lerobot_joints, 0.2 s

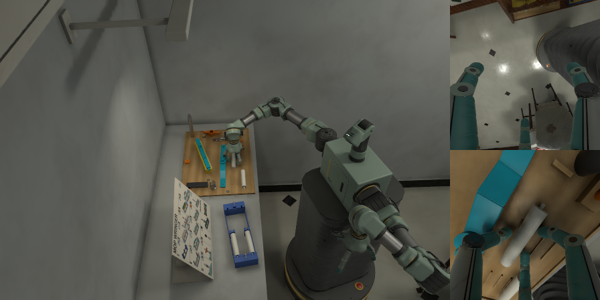R joints 87 77 -101 88 -117 89 2, 420 -546 26, 0 0 -100, -96 29 0, 50, tips 0 -33 147, 29 17 147, -29 16 146. L joints 153 76 -110 130 -108 145 -89, 253 358 330, 0 0 -100, 0 -100 0, 142, tips 0 82 147, 71 -41 147, -71 -41 147. Torso joints 303. Base. Camera 858 898 1624, -18 -68 -71, -95 31 -6
{"right_j1.pos": 86.7, "right_j2.pos": 77.4, "right_j3.pos": -101.5, "right_j4.pos": 88.3, "right_j5.pos": -116.7, "right_j6.pos": 89.5, "right_j7.pos": 1.6, "right_grip.pos": 35, "right_thumb_x.pos": 0.0, "right_thumb_y.pos": -33.0, "right_thumb_z.pos": 146.6, "right_index_x.pos": 28.6, "right_index_y.pos": 16.6, "right_index_z.pos": 146.6, "right_middle_x.pos": -28.5, "right_middle_y.pos": 16.4, "right_middle_z.pos": 146.3, "left_j1.pos": 153.1, "left_j2.pos": 75.8, "left_j3.pos": -109.6, "left_j4.pos": 130.0, "left_j5.pos": -108.3, "left_j6.pos": 145.3, "left_j7.pos": -88.6, "left_grip.pos": 100, "left_thumb_x.pos": 0.0, "left_thumb_y.pos": 82.0, "left_thumb_z.pos": 146.6, "left_index_x.pos": 71.1, "left_index_y.pos": -41.0, "left_index_z.pos": 146.5, "left_middle_x.pos": -71.1, "left_middle_y.pos": -41.0, "left_middle_z.pos": 146.5, "t1.pos": 302.7, "forward.pos": 0.0, "left.pos": 0.0, "turn_left.pos": 0.0}

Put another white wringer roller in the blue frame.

{"right_j1.pos": 86.5, "right_j2.pos": 77.5, "right_j3.pos": -101.5, "right_j4.pos": 88.4, "right_j5.pos": -116.7, "right_j6.pos": 89.2, "right_j7.pos": 1.8, "right_grip.pos": 34, "right_thumb_x.pos": 0.0, "right_thumb_y.pos": -31.0, "right_thumb_z.pos": 146.6, "right_index_x.pos": 26.6, "right_index_y.pos": 15.6, "right_index_z.pos": 146.5, "right_middle_x.pos": -27.0, "right_middle_y.pos": 15.4, "right_middle_z.pos": 146.3, "left_j1.pos": 153.1, "left_j2.pos": 75.8, "left_j3.pos": -109.6, "left_j4.pos": 130.1, "left_j5.pos": -108.4, "left_j6.pos": 145.3, "left_j7.pos": -88.6, "left_grip.pos": 100, "left_thumb_x.pos": 0.0, "left_thumb_y.pos": 82.0, "left_thumb_z.pos": 146.6, "left_index_x.pos": 71.1, "left_index_y.pos": -41.1, "left_index_z.pos": 146.5, "left_middle_x.pos": -71.1, "left_middle_y.pos": -41.0, "left_middle_z.pos": 146.5, "t1.pos": 302.7, "forward.pos": 0.0, "left.pos": 0.0, "turn_left.pos": 0.0}
